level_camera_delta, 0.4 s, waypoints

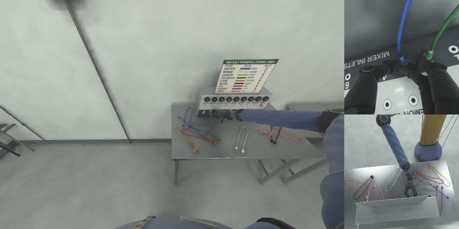R 477 809 873, 3 63 77, -94 -25 24, 8, tips 0 -17 176, 15 23 178, -15 3 174. Base. Camera 1748, 0 68 73, 100 1 0

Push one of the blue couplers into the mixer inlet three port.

R498499493504499500514t500494500i500498500m500517504 B500500500
